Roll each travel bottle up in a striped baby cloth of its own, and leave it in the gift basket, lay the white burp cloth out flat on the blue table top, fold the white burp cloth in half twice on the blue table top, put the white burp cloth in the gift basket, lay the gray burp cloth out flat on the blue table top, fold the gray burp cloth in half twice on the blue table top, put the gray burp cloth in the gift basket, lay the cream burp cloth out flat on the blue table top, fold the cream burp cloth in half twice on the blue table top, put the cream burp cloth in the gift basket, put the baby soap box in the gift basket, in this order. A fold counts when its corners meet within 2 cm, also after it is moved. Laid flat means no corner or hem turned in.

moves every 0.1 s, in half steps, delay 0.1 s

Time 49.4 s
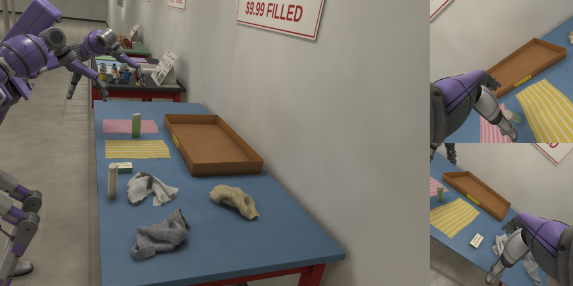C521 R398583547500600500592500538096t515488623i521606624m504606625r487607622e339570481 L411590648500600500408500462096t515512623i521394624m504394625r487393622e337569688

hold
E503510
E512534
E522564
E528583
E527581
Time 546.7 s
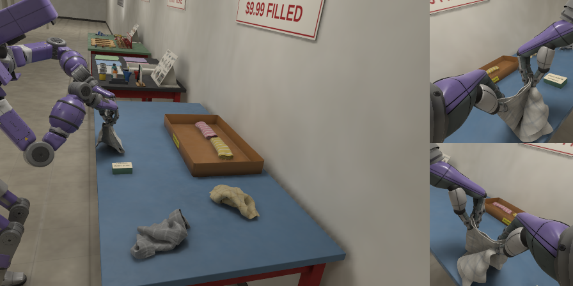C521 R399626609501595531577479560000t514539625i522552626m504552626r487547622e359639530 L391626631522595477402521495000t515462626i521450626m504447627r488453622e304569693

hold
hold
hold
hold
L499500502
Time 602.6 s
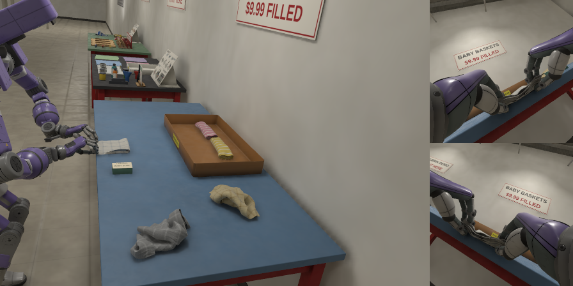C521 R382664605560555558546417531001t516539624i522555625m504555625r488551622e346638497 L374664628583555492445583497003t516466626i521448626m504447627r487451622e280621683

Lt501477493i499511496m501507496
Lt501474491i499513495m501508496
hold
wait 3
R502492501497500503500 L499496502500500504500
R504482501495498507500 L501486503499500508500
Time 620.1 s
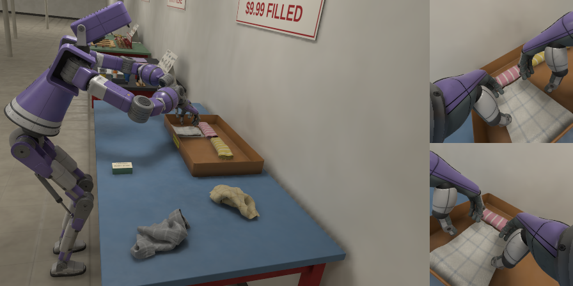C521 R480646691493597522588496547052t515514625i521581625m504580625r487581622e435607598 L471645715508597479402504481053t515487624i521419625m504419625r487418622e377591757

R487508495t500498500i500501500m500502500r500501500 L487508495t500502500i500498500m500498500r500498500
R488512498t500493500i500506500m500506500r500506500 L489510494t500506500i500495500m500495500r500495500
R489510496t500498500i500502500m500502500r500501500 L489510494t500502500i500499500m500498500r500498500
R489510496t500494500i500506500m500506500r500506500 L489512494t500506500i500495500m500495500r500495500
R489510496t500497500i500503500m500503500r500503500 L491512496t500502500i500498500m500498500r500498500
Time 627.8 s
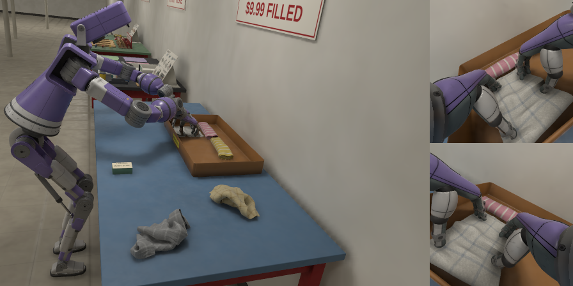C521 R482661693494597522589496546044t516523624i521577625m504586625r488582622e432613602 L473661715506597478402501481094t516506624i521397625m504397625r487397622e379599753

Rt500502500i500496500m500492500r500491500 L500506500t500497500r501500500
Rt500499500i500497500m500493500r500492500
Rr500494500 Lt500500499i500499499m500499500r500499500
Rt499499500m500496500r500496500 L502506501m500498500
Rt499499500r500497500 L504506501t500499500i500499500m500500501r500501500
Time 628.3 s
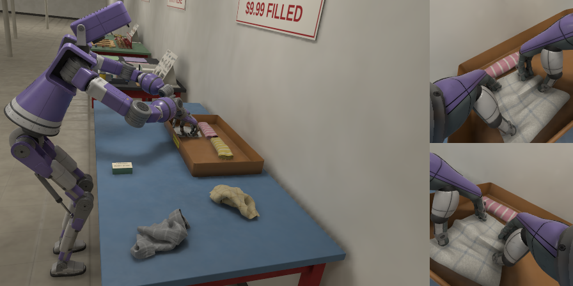C521 R482661693494597522589495546039t516523624i521573625m504579625r488572622e432613602 L473661715506597478402501481092t516506623i521400626m504397625r488395622e380599753

L506506502t500501500i500496499m500497500r500499500
Rt500499500m500498500 L506506502t499498501i500499499m500501500r500502500
Rt500499500 L506506502t500502500i500497499m499495500r499497500
L506504502m499495500
Rt500499500 Lm499494500r499497500
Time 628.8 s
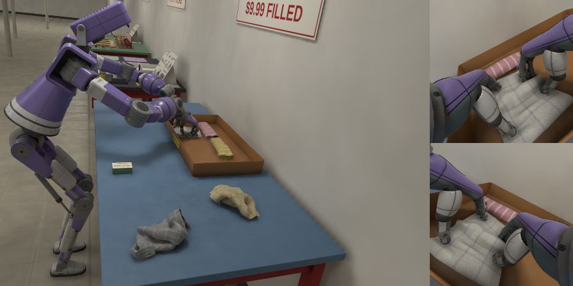C521 R482661693494597522589495546039t515522624i521573625m504578625r488571622e432613602 L475661715506597478402501481096t516507623i521395625m505394626r488393622e381599752

Lr499498500
Rt500499500
Lm499497499
Lr499500500
hold
Lr499501500
Lm499499500
Lm499500500
hold
hold
Lm500501500r500501500
hold
hold
hold
Lm499501501
Lr499501500
hold
Lm500502500
Lr500501501
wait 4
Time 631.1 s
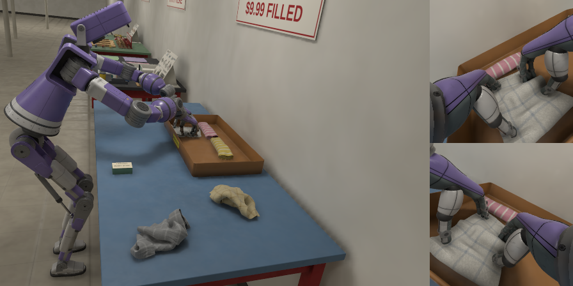C521 R482661693494597522589495546040t515521624i521573625m504578625r488571622e432613602 L475661715506597478402501481096t516508623i521394624m504394625r487393622e381599752

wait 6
Lr499500500
hold
Rt500497500i500502500m500500501r500501500 Lm499502500
Rt500491501i500508501m500506501r500509500 L498504499
Rt500493500i500506500m500502500 Lr500499500
Rt500489500i500510500m500508500r500514500
R498502499t499485500i500513500m499513500r500515500
Rt499481500i500513500m499517500r500515499 Lm500501501
Rt499484499m499515499r500509499 Lr500500499
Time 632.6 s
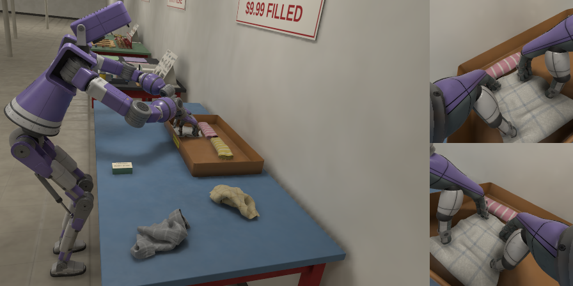C521 R482661693494597522589496546069t515505625i521589626m504589625r488589622e432613602 L475661715506597478402501481096t516508623i521394624m503394625r487393622e381599752

Rt500489498m500510499
Rt500491498i500503500m500508499r500503500
Ri500503500
Lm501500500r500500501
Rt500503501m500501501r500499500
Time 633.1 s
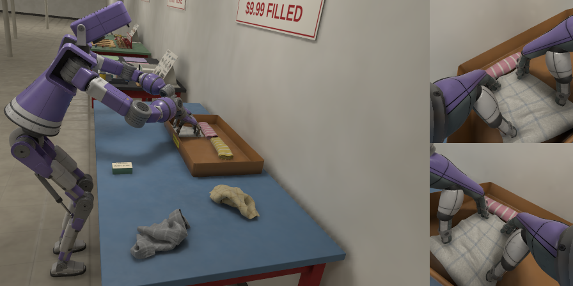C521 R482661693493597522589496546096t515490623i521597626m504604624r488597621e432613602 L475661715506597478402501481096t516508623i521394624m504394626r487393621e381599752

Rt500514503i500496501m500495502r500496500
Rt500521503i500492501m500492501 L498504499
Rt500522502i500491501m500492501r500498500
hold
Rt500507499m500496500r500498500 Lr500501500
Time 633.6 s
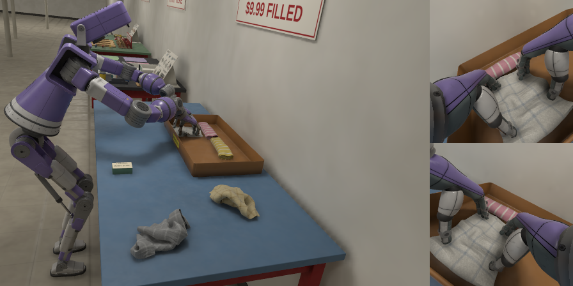C521 R481661693493597522589496546065t516512626i521588627m504596626r488593621e432612602 L475661715506597478402501481096t516508623i521394624m504394625r488393622e381599752

Rt500500499i500500499r500497500
Rt499497499i500500499m500497500r500495500 Lm499500500
Rt499498499i500498499m500495500r500494500
Rr500494500
Rt500499500m500496500r500495500
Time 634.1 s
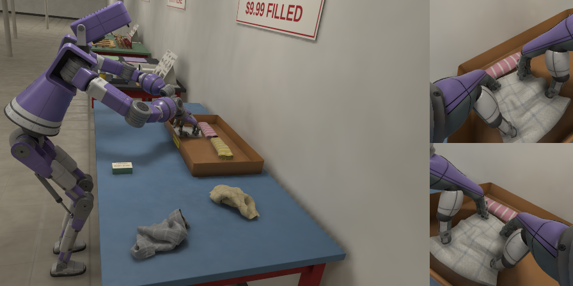C521 R482661693493597522589496546062t515511624i521585626m504592625r488586621e432613602 L475661715506597478402501481096t516508623i521394624m504394625r488393621e381599752

R500500500t500498500i500501500m500498500r500498500 L500500500r499501500
R500494500t500492500i500506500m500502500r500505501 L500496500
R500490500i500505500m500501500r500507500 L498490499
R500486500t500488500i500510500m500506500r500512500 L498486499t499504500
R501480498t500495500i500504500m500502500r500506500 L500480500r501500500
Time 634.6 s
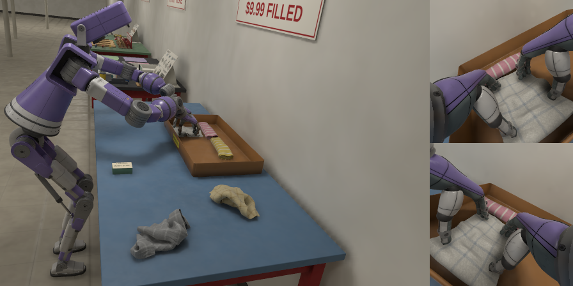C521 R482659693493597522589496546075t515502625i521592626m504593625r488592622e433612601 L474659715505597478402501481096t515509623i521394624m503394625r487394621e380598752

R501470496t500492500i500507500m500506500r500508500 L500470500t500503500
R502462494 L500462500t500501500
R502460494t500494500i500505500m500506500r500505500 L500460500
R503468497m500503500 L500470500
L500484500
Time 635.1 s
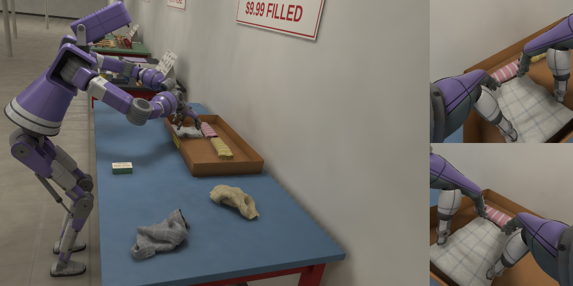C521 R482651692493597522589496546094t515492624i521601626m504601625r488601622e434609600 L474651715505597478402501481096t515512623i521394624m503394625r488394621e380595754

R500496500
hold
hold
R500494496m500501500r500501500 L497494501
R496488492501498498500t500499500i500501500m500502500r500502500 L492488504
R494478487499496497500 L487478506503502499500
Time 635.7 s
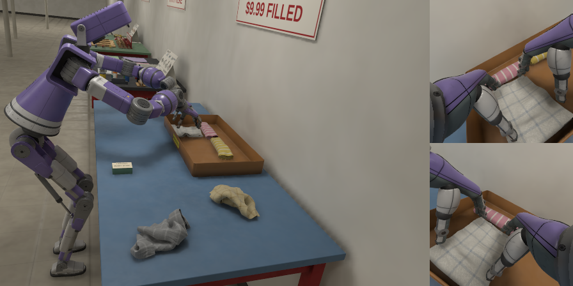C521 R481648691494597522588495547095t515492624i521601626m504602625r488603622e434608599 L473649715505597478402501481096t515512623i521394624m503394625r488394621e380594755

R492472482t500498499i500502499m500502500r500502500 L480472507503502497500
R491464478499496497500 L477464511505502498500
R489460477499494497500t500498499i500504499m500502500r500502500 L475460510503504497500e478474524
R488456474497494497500t500498500e505474470 L473456509503504497500
R488458474497494497500 L472458511503502497500
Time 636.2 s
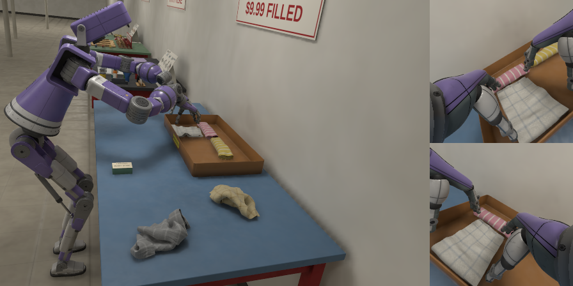C521 R479639685496598520586494550096t515489623i521602625m504604625r487605622e435604592 L468640718508598481401504483096t515512623i521394624m503394625r488394621e374589760

R489462477t500499500i500503499m500502500r500501500 L475462510505502498500
R493468480498496499500m500501500 L479468509505504498500
R495476485498496499500t500499500i500502499m500501500r500501500 L485476507
R495484492 L490484505
R498492495 L495492502
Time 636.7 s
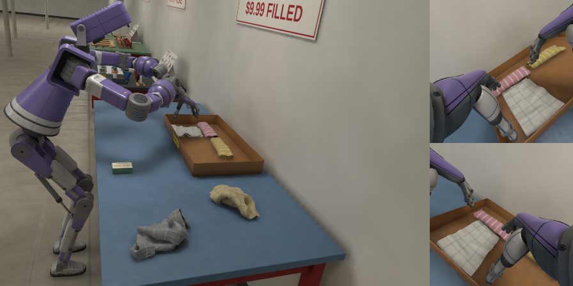C521 R477631680496598518584493553096t515488623i521602625m504606625r487607622e435600587 L463632720509598484401507485096t515512623i521394624m503394625r488394621e369585764

L497496501500500500500
L500500500
hold
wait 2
R500512506t500504501i500501500r500498500 L504510495t500498501i500502501m501503500r500502500
R500522513500502500500t500508502i500499500m500498500r500495500 L507522492497498501500t500495501r500503500
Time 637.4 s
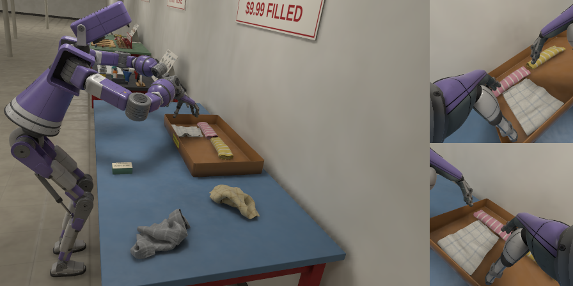C521 R477631680496598519584493553096t515488623i521602626m504606625r487607622e435600587 L463632720509598484401507485096t515512623i521395624m503394625r488394621e370585764

R498528516501504503500t500504501m500495500 L510528491497498503500t500494502i500501500m501500500r500504500
R498528516501504503500t500505501m500498500r500495500 L510526491497498503500t500489502i500503501m500501500r500505500
R497528514501504503500t499500500i500499500m500499500r500499500 L510526491497498501500t500497500i500505500m500505500
R497528514501504503500t500503500i500495500m500495500r500496500 L511526489497498501500t500498500i500506501r500505500
R499528515501504503500m500495500 L511526489497498501500i500504500m500505500
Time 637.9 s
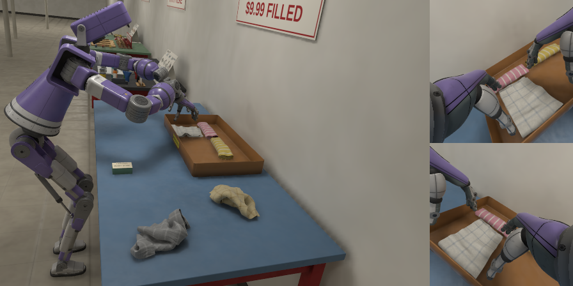C521 R477639684495598519586494550092t515494625i521600626m504603625r487600622e435604591 L465639718508598482401505484089t515504625i521401626m504399625r488400621e373589761

R498528516501504503500i500496500m500495500r500496500 L510526491497496501500i500504500m500505500r500505500
R499526515501504503500t500502499i500497500m500495500r500496500 L508526490497498501500m500505500
R497528514501504503500t500504500i500496500m500495500r500496500 L508526490497498503500t500498499i500503500m500505500r500505500e512506490
R497528514502504501500t500505500m500495500r500496500 L510526491t500506499i500504500m500505500
R497526514502504501500i500499500m500499500r500496500 L510524491497498501500t500499500i500502500m500501500r500503500
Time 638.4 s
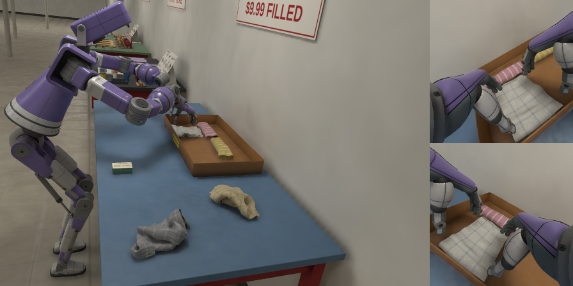C521 R476647689493598521588496547077t515500625i521592626m504593625r488593622e434608595 L468646715506598479402502481081t515503625i521407626m504407625r488408621e376592758

R496524509t500509501i500496500m500498500e498506506 L502524494t500499500m500502500
R495520502t500503500m500496500r500497500 L495520496t500492500i500503500m500504500r500503500
R493518495t500503500i500499500m500498500 L493518497t499500500i500501500m500501500
R491520495t500506500i500497500m500497500r500497500 L493518497t500496501i500504500m500502500r499503500
R493520497t500501500i500498500m500497500 L493518497t500498500m499503500
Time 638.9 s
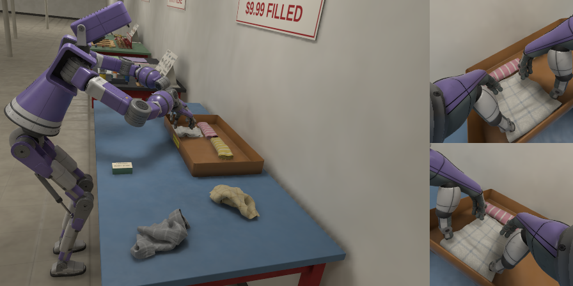C521 R475652689493597521589496546068t515506625i521589626m504590625r488589622e433610595 L467651713506597478402502481075t515501625i521410626m505410625r488411621e376595758

R493520497t500502500i500498500m500498500r500498500 L493518497t500494499i500503500m499504500r500502500
R493518497t500499500i500499500m500498500 L492518499t500494499i500502500m500503500
R495516496t500503500i500498500r500499500 L492516499t500499500i500503500m500502500
R496512499t500509500i500495500m500497500 L494510498t499500500i500501500m500501500
Rt500500499i500499500m500499500 Lt500498500
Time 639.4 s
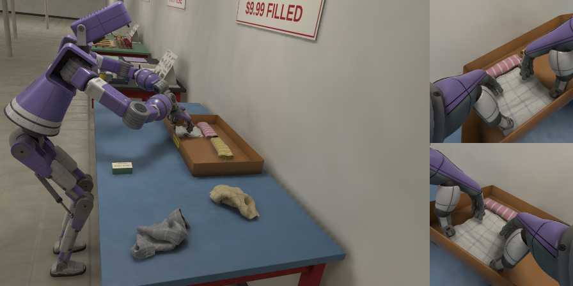C521 R473656689493597521589496546061t515510625i521585626m504586625r488587622e432613594 L465656713506597478402502481065t515495625i521415626m504414625r488414621e374597758

Rt500496500i500501500 Lt500490500i500503500m500502500
Lt500498500i501500500m501500500
Rt500497500 Lt500497500i500503500m500501500
Lt500503500i500498500m500499500
Rt500498500i500502500m500502500r500501500
R500502500 L500504500
R502506501i500502500r500502500 L500506500
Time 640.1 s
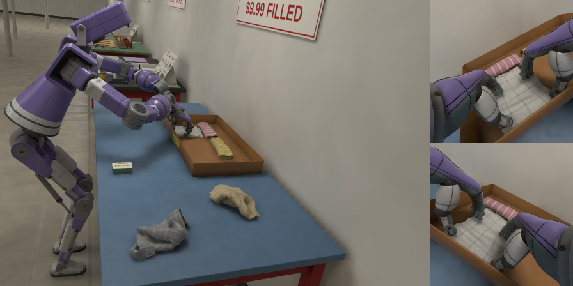C521 R473657689493597521589496546065t515507625i521586626m504587625r488587622e431613594 L465656713506597478402502481061t515491625i521415626m504415625r488414621e374597758

R501508503 L500508500
R501508503t500499500i500502500m500501500 L502508501
R503506503i500501500 L502508501
R507506503t500498500i500501500m500502500r500501500 L504506501
R507504503i500501500 L506506502
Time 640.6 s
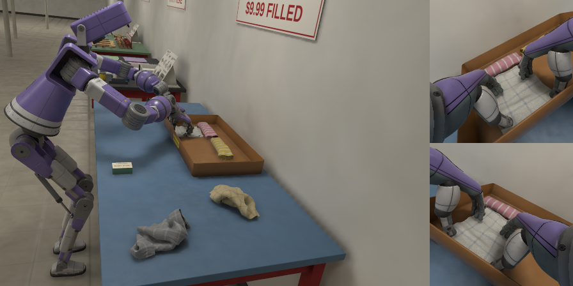C521 R474659689493597521589496546068t515505625i521588626m504588625r488589622e431613595 L466658713506597478402502481062t515491625i521414626m504415625r488414621e375598757

R507504503i500502500m500502500r500502500 L506506502
R507504503t500499500 L506506502
R507504503t500498500r500502500 L506506502
R507504503i500501500m500501500 L507506503
R507502505t500498499i500502500m500502500r500502500 L507504503
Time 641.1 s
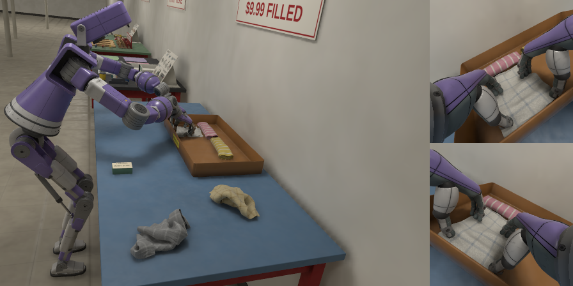C521 R475660690493597521589496546072t515503625i521590626m504590625r488591622e431613597 L467659713506597478402501481062t515492625i521414626m504415625r488414621e376599756

R507504503 L506504502
R506504502t500499500i500502500m500502500r500502500 L505504504
R506504502 L505506504t500500499
R506504502 L506506502
hold
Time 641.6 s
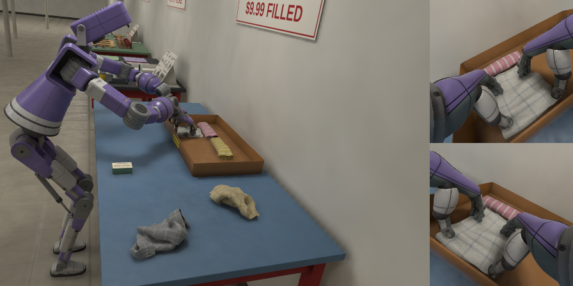C521 R477660691493597521589496546077t515500624i521593626m504593625r488593622e432614598 L469660714506597478402501481063t515492624i521414626m504415625r488414621e376599755

R502502501
hold
Lt499499500
Rt499500500i500501500m500501500r500501500
L500504500
R500504500t500499500i500501500m500502500r500501500 Lt499499501
hold
Rt500499500i500501500r500501500 L500506500
R501504503 L500506500
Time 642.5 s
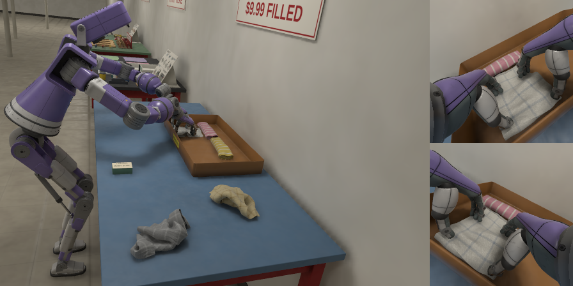C521 R477661691493597521589496546080t515499624i521594626m504594625r487594622e432614598 L469660714506597478402501481063t515492625i521414626m504415625r488414621e377599755

hold
Rm500501500 Lt500496500i500501500m500501500r500505500
Lt500490500i500505500m500503500r500506500
Lt500485499i500508500m500505500
Lt500489499m500505500r500504500
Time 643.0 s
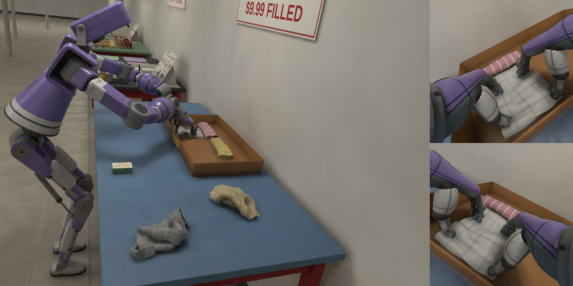C521 R477661691493597521589496546081t515498624i521594626m504595625r487595622e432614599 L469661714506597478402501481050t516484625i521419626m504417625r488419621e377600755

Rm501501500 Li500506499m500506499r500507500
Lt500497499i500505499m500507499r500508500
Rt499500500 Lt500499500r500507500
Lt499500500i500501500m500504500r500505500
Lt499501500r500504500
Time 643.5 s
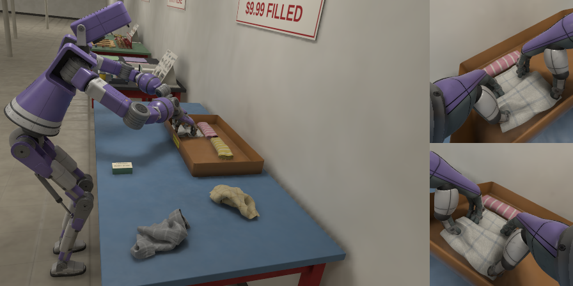C521 R477661691493597521589496546081t515498624i521594626m505595625r487595622e432614599 L469661714506597478402502481038t516478624i521426625m504425624r488428621e376600755

Rm499500500
hold
Lt499501501m500501501
hold
R500504500499500502500t500499500i500502499m500501500r500502500 Lt499502501i500499501m500499501r500499500
Lt499508500i500493501m500493500r499491501
Ri500501500m500501500 Lt500514500i500487500m500486500r500485501
Lt500514500i500487500m500485500r500485500
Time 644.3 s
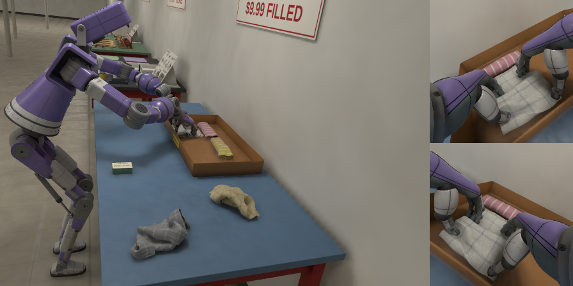C521 R477661691492597521589497546083t515498624i521596625m504596625r487596622e432614599 L469661714506597478402502481047t515484625i521421626m504423625r488425622e376600755

Rt500498500i500501500m500503500r500501500 Lt500512500m500488500r500485499
R502504501t500497500 Lt500509499m500492500r500488499
Rt500496500i500503500m499504500r500503500 Lt500507499m500495500r500491499
R502504501 Lt500506499
R504504501t500496499i500503500m499505500r500503499 Lt500508499i500498500m500494500r500496499
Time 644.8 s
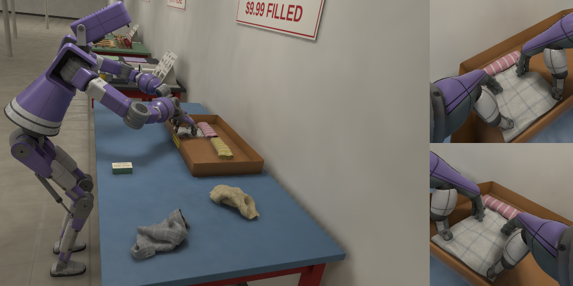C521 R478661691492597521589497546090t515494624i521599625m504599625r487599622e432614599 L469661714506597478402502481070t515495624i521411626m504410625r488405621e376600755

L502502501t500509500r500501500
R504504501t499496499i500502500m500505500r500503500 L504502501t500511499i500496499m499491499r500501501
Rr500502500 L506502500m499493500r500502501
R503502503499500502500t499497499i500502500m500504500r500502500 L506502500t500509499i500496500m499493500r500498501
Lm500495500
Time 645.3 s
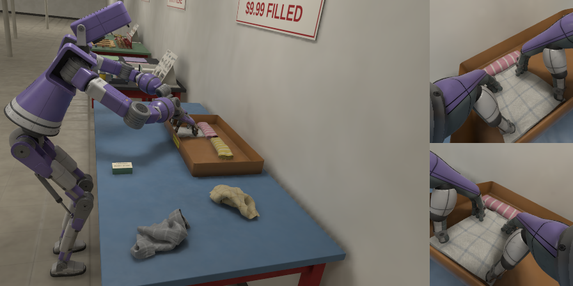C521 R478661692492597521589497546096t515489623i521603625m504604625r487603621e432613600 L470661714506597478402502481086t515504624i521406625m503401625r488406622e377600755

R504502501t500498498i500502499m500504500r500503500 L504502501t500507499i500497500m500496500r499494500
Rt501500500 L504502501i500498500r499494500
R504502501t500499500i500503499m500504500r500503500 L504502500t500507498i500496500r499492499
R504502501t500500501 L504502500m501502500
R504502501 L506502502t500507498i500497500m501501500r500491499
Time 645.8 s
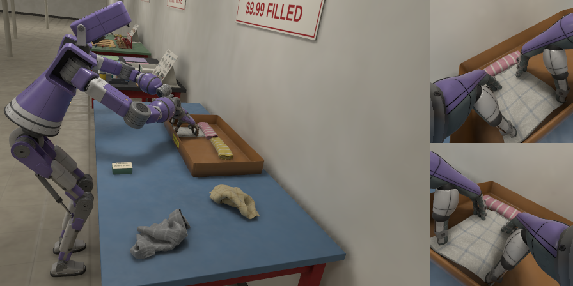C521 R479661692492597521589497546096t515487623i521604625m504607625r487607621e432613600 L471661714506597478402502481095t515509623i521400625m504398625r487399622e378600754

L506502502
L504502500t499506498i500497500m500497501r500494499
Rm499502500 L504502500
L504502501t499503498m499496500r500498500
Rm499501500 Lt500501499r500502501
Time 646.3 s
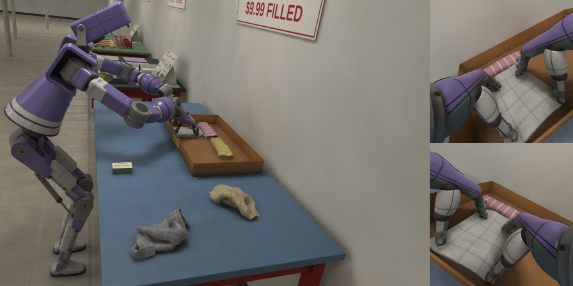C521 R479661692492597521589497546096t515488623i521606624m504608625r487607621e432613600 L472661715506597478402502481096t515513622i521398625m504399626r487391620e378600754

L502502501t500499499m499495499r500504501
Lt500498500r500504501
R502500501m499500500 L500498500t501499500i500497499m500494499r500502500
R502494501 L500492500t498498500
R500488500m499499500 L502488501i500496498m500494499r500499500
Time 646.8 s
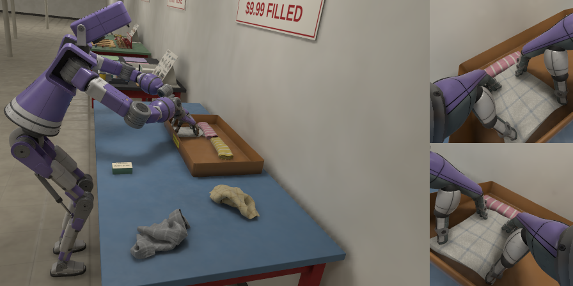C521 R479661692492597521589498546096t515488623i521606624m504608625r487607621e432613601 L472661715506597478402502481096t516511622i521397625m504394625r487394621e378600754

R500486500 L502486501t500501501i500497499m500500501
R499478497m500499500 L497478501t496502501m500502501
R496466492m501499500 L490466503t500502501
R494456487 L485456505t503501501
R493454485 L483454506t503500500
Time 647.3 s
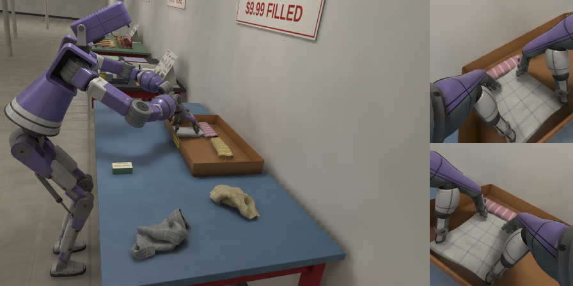C521 R479654691492597521589498546096t515488623i521606624m504607625r487607621e433611598 L470653715506597478402502481096t514512623i521394624m504393626r487393621e377596756

R493454485 L485454507
R493454485 L485456507e490472515
R496466488 L488466504
R498484495 L495484502
hold
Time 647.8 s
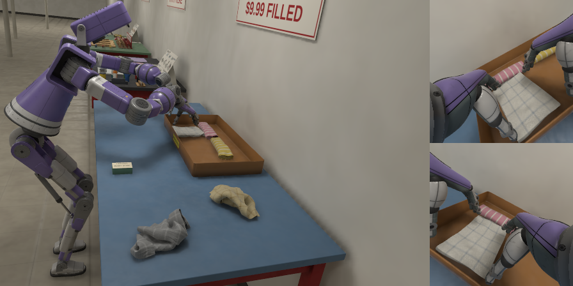C521 R477644687492597521589498546096t515488623i521606624m504606625r487607621e434607595 L467644717506597478402502481096t515512623i521394624m504393626r487393621e374591760

R500500500
L500500500
hold
hold
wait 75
R496496511498500499500t500501501i500498501m500498500r500498500 L487486517503502499500
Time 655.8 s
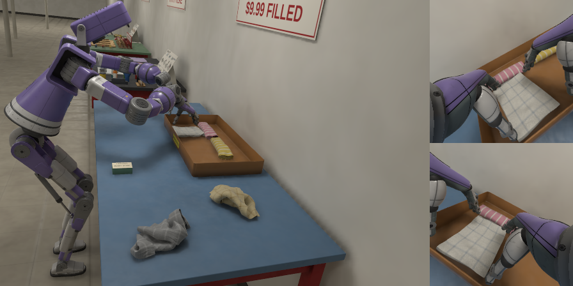C521 R477644687492597521589498546096t515488623i521606624m504606625r487607621e434607594 L467644717506597478402502481096t515512623i521394624m504393626r487393621e374591760

R490492522496500499500t500503501m500499500r500495500 L473470533503506497500
R487490529496500499500t500509503i500495502m500497501 L467462543503508497500
R487490529496500499500t500505501i500497501m500495500r500496500e507490526 L467464541503508497500
R488490527494500498500t500503500i500496500r500497500 L468464539505508498500
R488490526t500503500m500496500r500495500 L468464539505508498500
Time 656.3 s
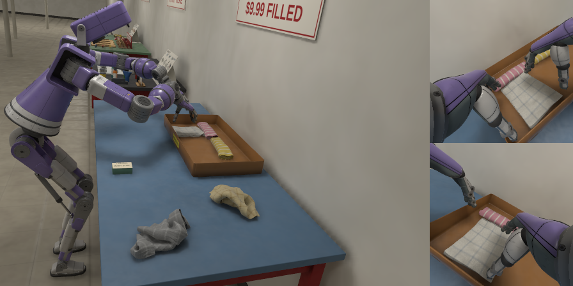C521 R474642694493598517589498546091t515495625i521600626m504601625r487601621e436605601 L459635727507598482401505487096t515512623i521394624m504393626r487393621e364587767

R488492527496500499500t500503500m500495500 L468466539503508497500
R488492527495502496500t500504500i500500499m500495500r500496500 L468466539503508497500
R485500533495502496500i500498498m500496500r500497500 L461472537503510497500
R481512538494500498500t500503501i500506499m499500500 L453478534503512497500
R481520540494500498500t500501500i500508498m500498500r500497500 L452482531503512497500
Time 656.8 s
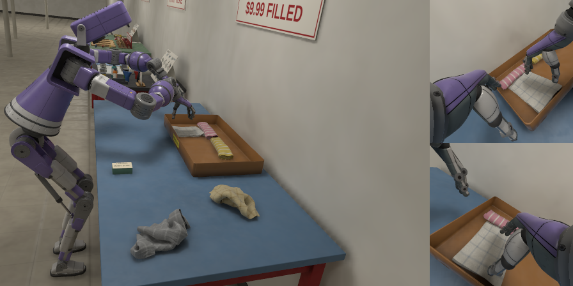C521 R470642703495599512589498546082t515500625i521599626m504596625r487595621e436605610 L448627737509598484400509497096t515512623i521394624m504393626r487393621e351583772

R480520542494502498500t500503500i500501499m500495500r500496500 L452482531503510497500
R480520542494502498500t500501499i500491499 L450482530503510497500e439482514
R483520540494502498500t500502499i500490499m500495500r500497500 L450482530503512497500
R481520540495500496500t500503500i500498500r500498500e494498545 L449480532503512497500
R483518539497500497500t500503500i500497500m500498500r500498500 L452482531503510497500
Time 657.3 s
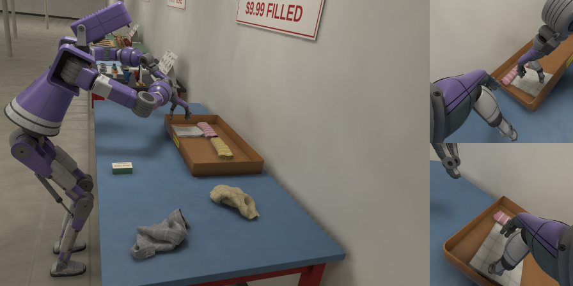C521 R466647712497600508589499545072t515503624i521591625m504589625r487590621e434606622 L436622745511598487401512506096t515512623i521394624m504393626r487393621e336580775

R486518525t500505500i500496500m500499500 L452480531503510497500
R491520507498500499500t500501500i500500499m500499500r500498500 L455482528503510497500
R497520497i500501500 L472488517
R497520497t500505500i500497500m500497500 L490496505500504500500
R497520497t500501500i500497500m500499500r500499500
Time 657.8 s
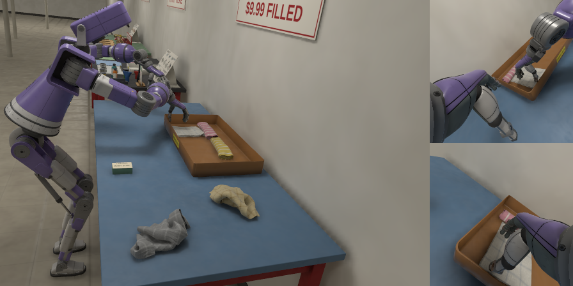C521 R463652715498600507589499545064t515508624i521588625m504587625r487588621e433608625 L428619750513598488402514514096t515512623i521394624m504393626r487393621e325578775

R496518499t500505500i500496500m500498500
R496512499t500499500i500499500m500501500
R498504499
Ri500501500
hold
Rt500499500
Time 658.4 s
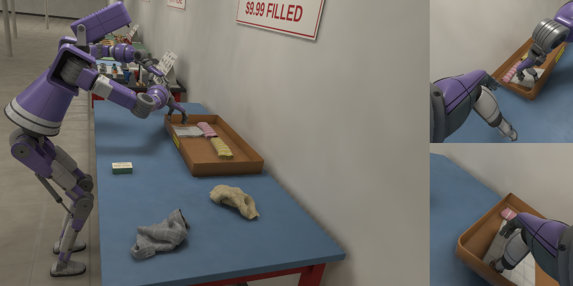C521 R463654715498600507589499545064t515507624i521587625m504586625r487587621e432609625 L428619750512598488402514514096t515512623i521394624m504393626r487393621e325578775

Rm500499500
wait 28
R500502500499500504500
R500508500497500507500
R498510499494500511500
R496510499493502512500
R498510499493500512500t500499500m500501500
